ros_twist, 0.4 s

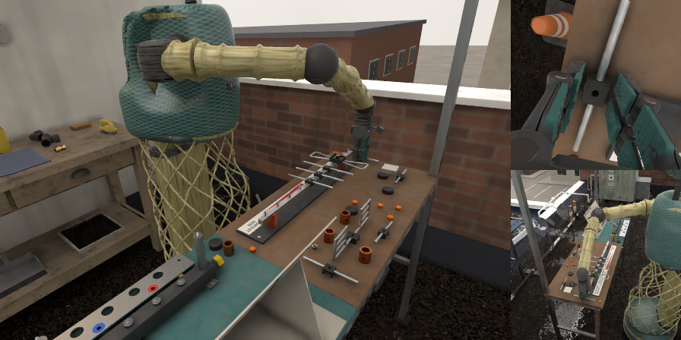R 636 349 30, 1 -1 -100, -18 -98 0, 35. Base. Camera 888 -1019 616, -46 77 -44, 87 49 -5

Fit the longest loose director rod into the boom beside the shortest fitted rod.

twist: {linear: {x: 0.002, y: 0.000, z: -0.001}, angular: {x: 0.00, y: 0.00, z: 0.00}}
gripper: {position: 0.014}
cmd_vel: {linear: {x: 0.000, y: 0.000}, angular: {z: 0.000}}
